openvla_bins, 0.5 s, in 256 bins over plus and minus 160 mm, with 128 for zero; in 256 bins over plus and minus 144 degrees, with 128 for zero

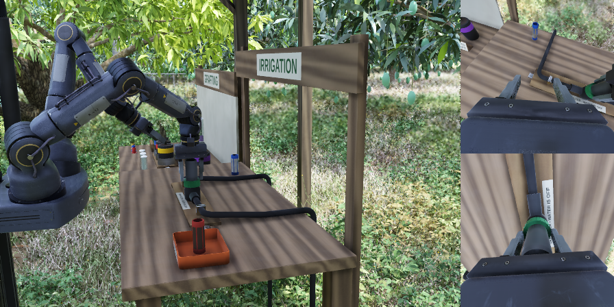R -139 84 1615, 2 97 22, -98 7 -20, 57. L -281 -58 1768, 66 56 50, 51 17 -85, 68. Base. Camera 515, -3 -98 -21

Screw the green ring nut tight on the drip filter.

128 129 128 129 181 139 110 128 128 128 128 128 128 158 128 128 128
